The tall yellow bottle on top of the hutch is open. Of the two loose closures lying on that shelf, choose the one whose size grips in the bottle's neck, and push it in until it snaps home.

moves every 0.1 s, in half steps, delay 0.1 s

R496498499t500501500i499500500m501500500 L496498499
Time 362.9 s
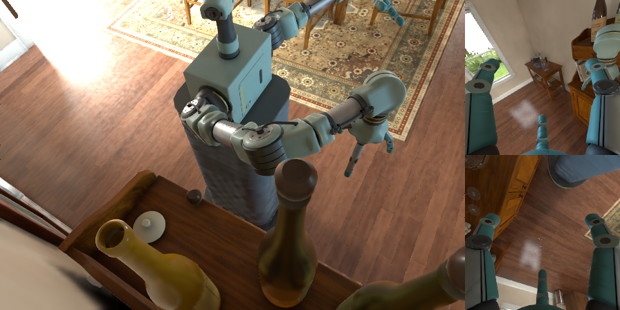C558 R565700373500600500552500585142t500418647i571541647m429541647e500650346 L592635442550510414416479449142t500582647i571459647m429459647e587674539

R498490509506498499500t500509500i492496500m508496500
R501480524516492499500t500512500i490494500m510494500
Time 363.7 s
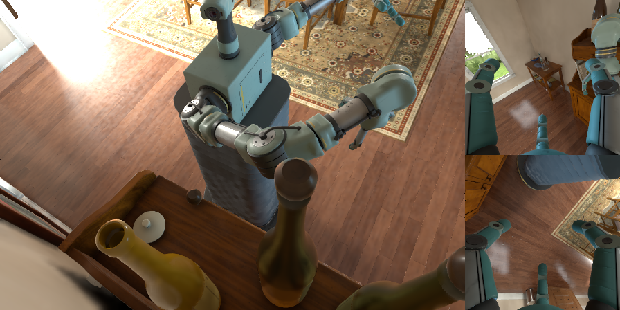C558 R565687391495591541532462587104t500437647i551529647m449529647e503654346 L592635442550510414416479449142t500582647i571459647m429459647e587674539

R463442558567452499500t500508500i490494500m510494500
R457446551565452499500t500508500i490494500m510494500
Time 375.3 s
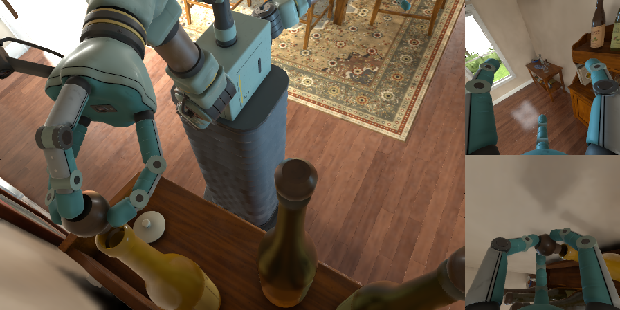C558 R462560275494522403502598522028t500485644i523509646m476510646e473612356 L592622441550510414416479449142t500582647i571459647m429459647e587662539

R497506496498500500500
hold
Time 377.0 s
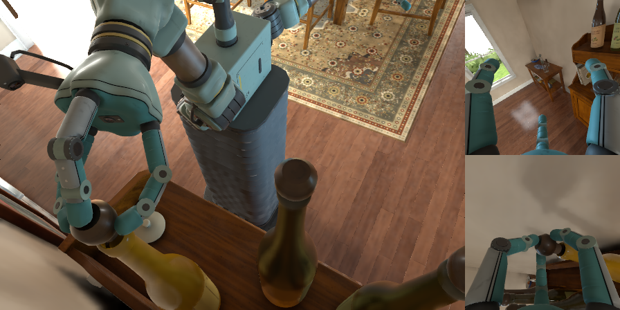C558 R462562275494521402501598521028t500485644i523509646m476510646e476615353 L592622441550510414416479449142t500582647i571459647m429459647e587662539

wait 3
R496498503
hold
Rt500502500
hold
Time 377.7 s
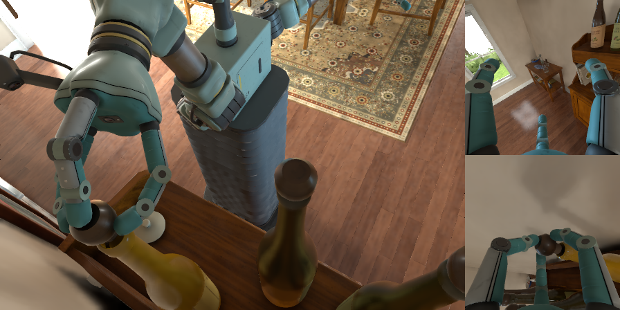C558 R462562275494521402501598521028t500485644i523509646m476510646e476615353 L592622441550510414416479449142t500582647i571459647m429459647e587662539

hold
hold
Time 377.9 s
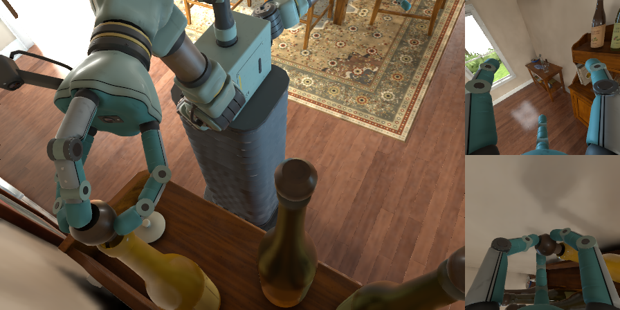C558 R462562275494521402502598521028t500485644i523509646m476511646e476615353 L592622441550510414416479449142t500582647i571459647m429459647e587662539

R495502503
R495506503
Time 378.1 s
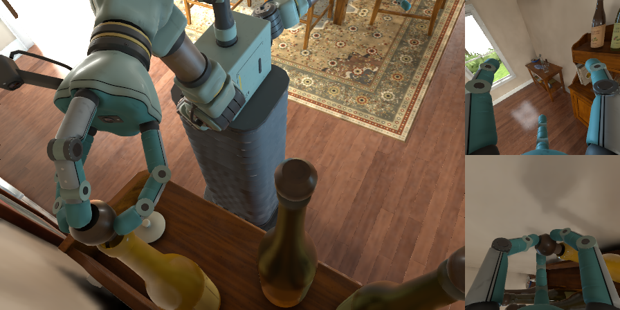C558 R462562275494521402502598521028t500485644i523509646m476511646e476615353 L592622441550510414416479449142t500582647i571459647m429459647e587662539

R496510501
R496512501i484498494
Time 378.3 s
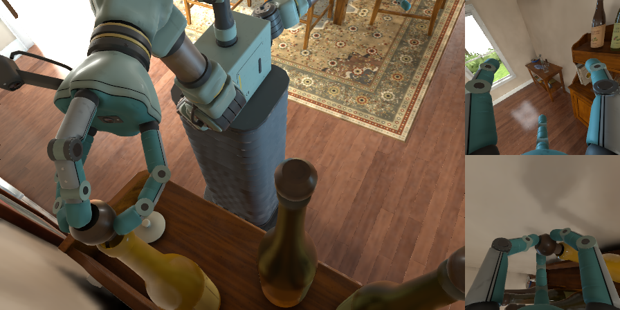C558 R462563276494521402501598521028t500485644i523509646m476511646e477616352 L592622441550510414416479449142t500582647i571459647m429459647e587662539

hold
hold
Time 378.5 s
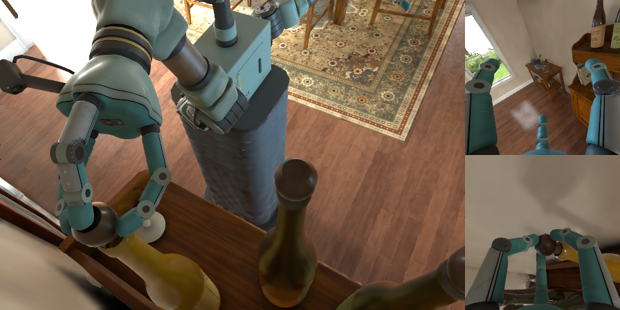C558 R462564275494521402502598521028t500485644i523509646m476511646e478617352 L592622441550510414416479449142t500582647i571459647m429459647e587662539

hold
hold
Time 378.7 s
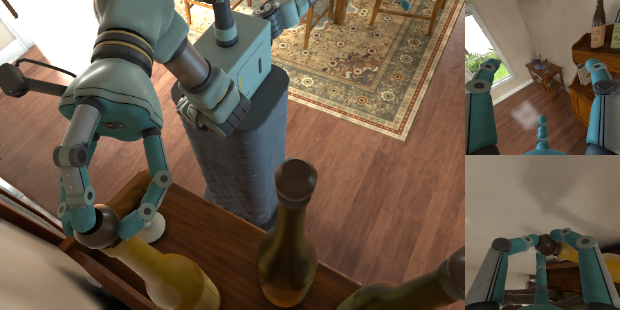C558 R462564275494521402501598521028t500485644i523510646m476511646e478618352 L592622441550510414416479449142t500582647i571459647m429459647e587662539

R496508503
R496514503
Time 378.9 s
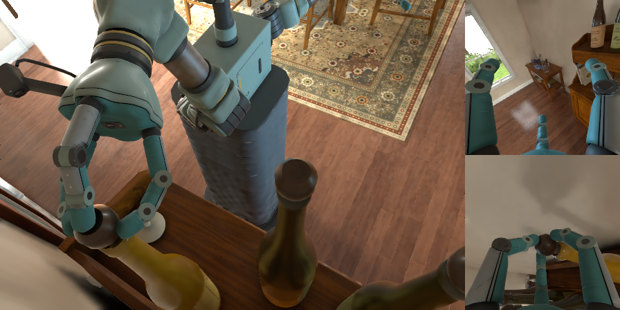C558 R461564275494521402501598521028t500485644i523510646m476511646e478618352 L592622441550510414416479449142t500582647i571459647m429459647e587662539

R498514502
Rt500501499i489497496m512497496
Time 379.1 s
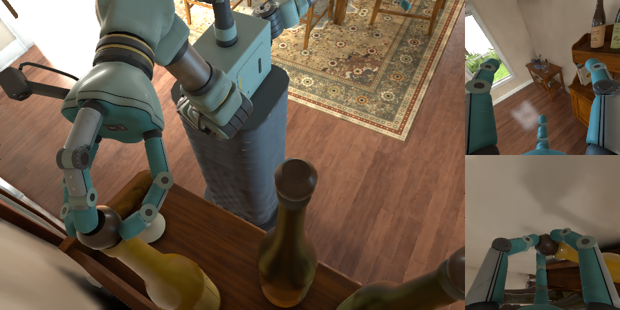C558 R462566276494521402502598521028t500485644i523510646m476511646e480619351 L592622441550510414416479449142t500582647i571459647m429459647e587662539

R496502503i496499499m504499499
Rt500499500i501500500m499500500
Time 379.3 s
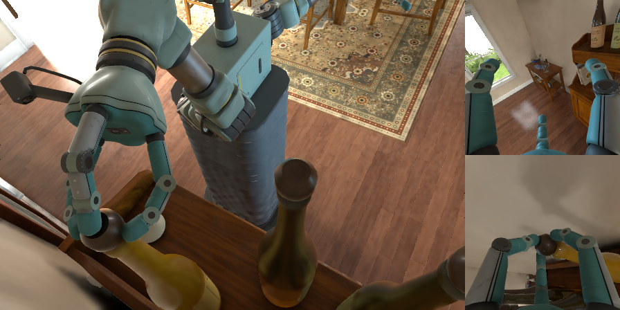C558 R462567275494521402502598521029t500484644i523509646m475510647e481620350 L592622441550510414416479449142t500582647i571459647m429459647e587662539

Rt500498500i502502500m498501500
Rt500496501i503502500m498502500
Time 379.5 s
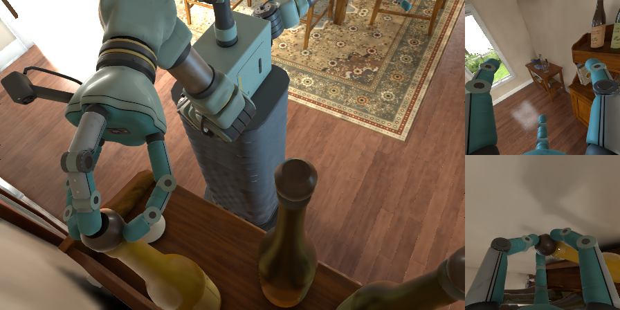C558 R462567276494521402502598521032t500484644i525510646m474511647e481620350 L592622441550510414416479449142t500582647i571459647m429459647e587662539

Rt500495501i503503500m497503500
Rt500485501i508506500m493507499
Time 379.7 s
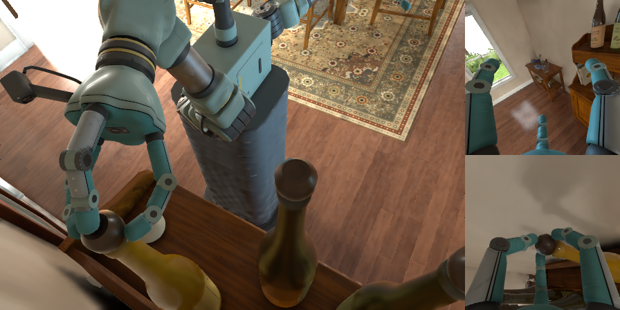C558 R462567276494521402502598521036t500481645i526511646m472512647e481620350 L592622441550510414416479449142t500582647i571459647m429459647e587662539

Rt500486501i505505500m493508499
Rt500488501i503504500m495506500
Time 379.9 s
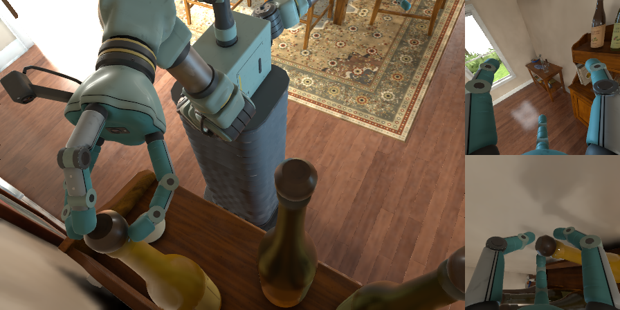C558 R462567276494521402502598521050t500471646i530515646m468517646e481620350 L592622441550510414416479449142t500582647i571459647m429459647e587662539

Rm501501500
R496498503t500493500i503503500m500501500
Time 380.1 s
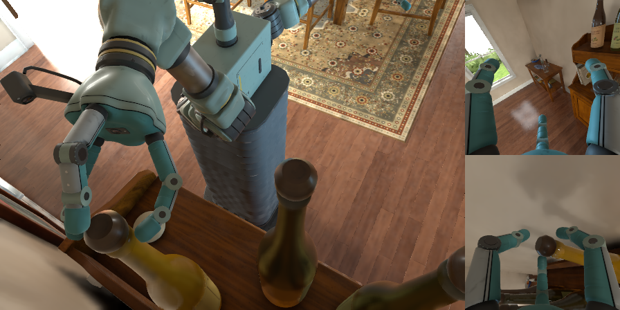C558 R462567276494521402502598521055t500467646i531516646m466519646e481620350 L592622441550510414416479449142t500582647i571459647m429459647e587662539

R497502507t500495500i503503500
R496508511m499501500
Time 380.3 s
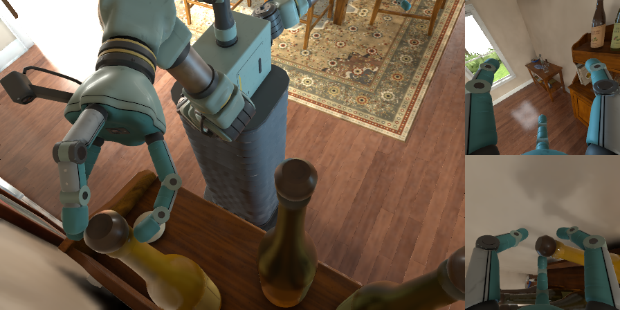C558 R461567276494521402502598521060t500462646i533518646m467519646e481620350 L592622441550510414416479449142t500582647i571459647m429459647e587662539

R497516515e518520486
R497520515
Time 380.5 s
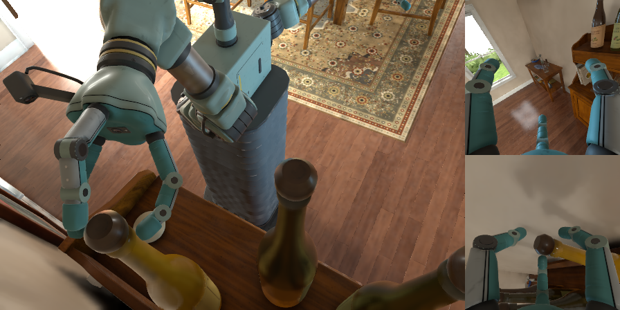C558 R462568276494521402502598521061t500462646i533519646m466519646e481621350 L592622441550510414416479449142t500582647i571459647m429459647e587662539

R496518513
R498514511
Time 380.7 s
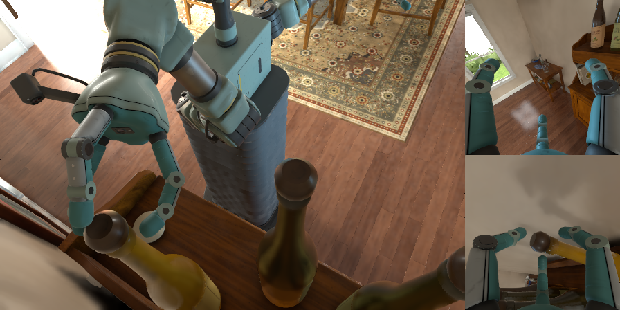C558 R462570278494521402502598521061t500462646i534519646m466519646e484624348 L592622441550510414416479449142t500582647i571459647m429459647e587662539

R495508507
hold
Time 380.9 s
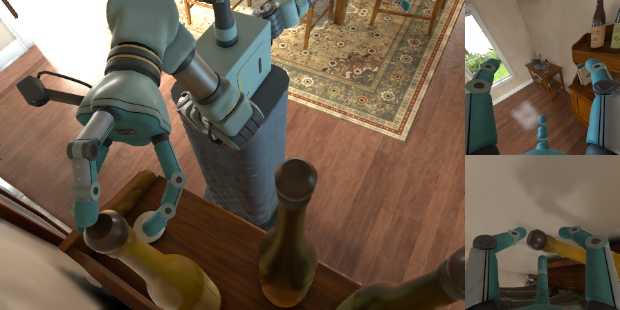C558 R462571278494521402502598521061t500462646i534519646m466519646e485624348 L592622441550510414416479449142t500582647i571459647m429459647e587662539

hold
R496498503
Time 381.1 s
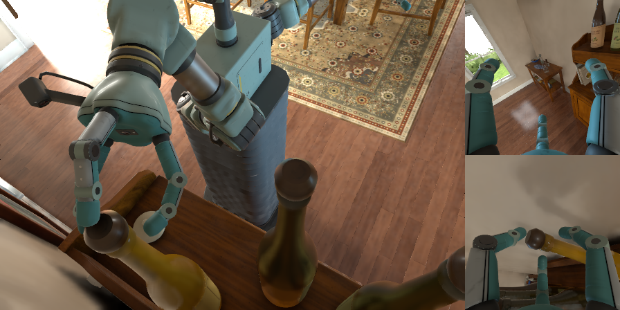C558 R461571279494521402502598521061t500462646i534519646m466519646e485625348 L592622441550510414416479449142t500582647i571459647m429459647e587662539

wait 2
R498506502
R496514503
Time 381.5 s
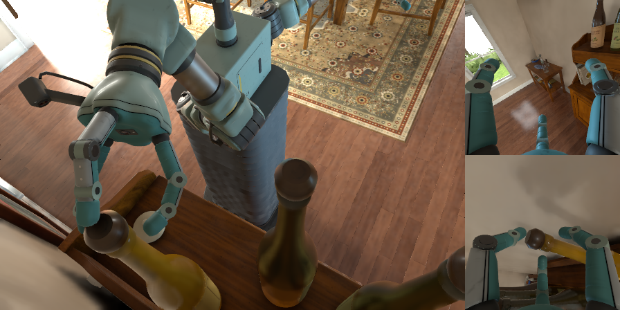C558 R462571279494521402502598521061t500462646i534519646m466519646e485624348 L592622441550510414416479449142t500582647i571459647m429459647e587662539

R496522501
R495526497
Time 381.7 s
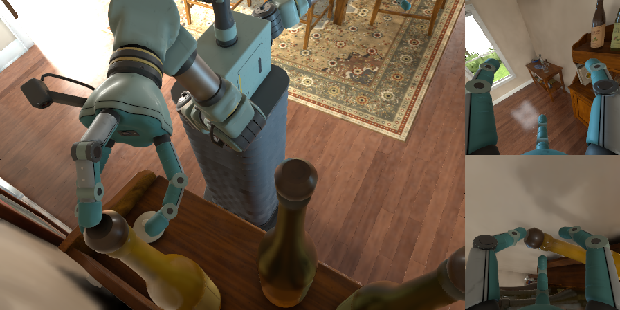C558 R462573279494521402501598521062t500461646i534519646m466519646e486626347 L592622441550510414416479449142t500582647i571459647m429459647e587662539

R497530495t500501500
R496534493
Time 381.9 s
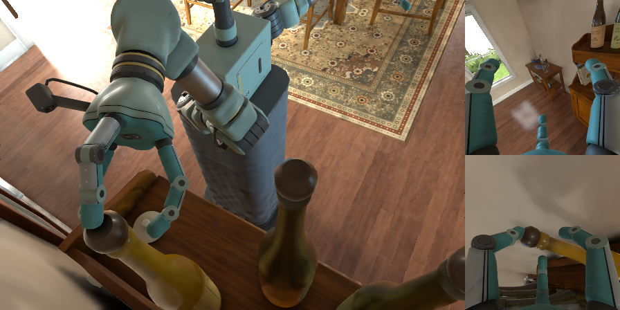C558 R462575279494520402501598520066t500455647i534519646m466519646e488628346 L592622442550510414416479449142t500582647i571459647m429459647e587662539

R496536489t500509499
R495538485t500515499
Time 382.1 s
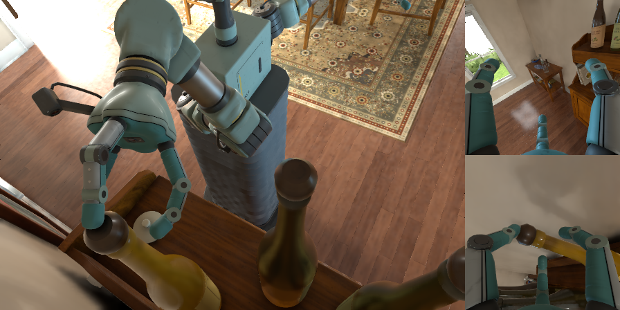C558 R462577279494519402501598519070t500448647i534519646m466519646e489631345 L592622442550510414416479449142t500582647i571459647m429459647e587662539

R496536482t500520499
R496534480t500526498
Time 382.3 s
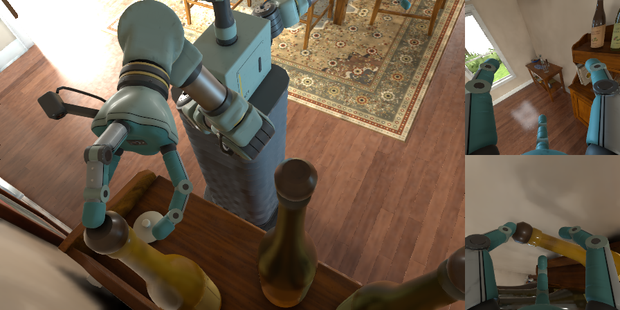C558 R462578280494518402501598518074t500443647i534519646m466519646e490632344 L592622443550510414416479449142t500582647i571459647m429459647e587662539

R496530480t500532497
R494524481t500524498i512507500m488507500
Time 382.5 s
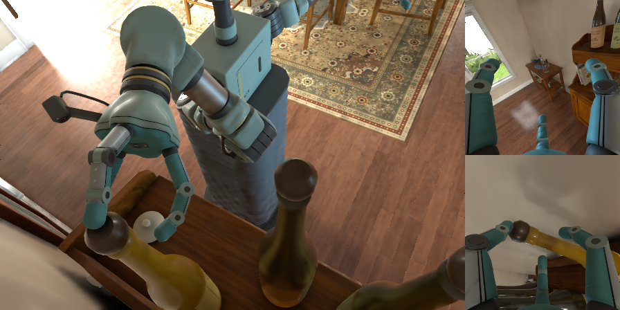C558 R462580280494518402501598518077t500439647i534519646m466519646e491634343 L592622443550510414416479449142t500582647i571459647m429459647e587662538

R494512481t500526498
R494498483t500528498
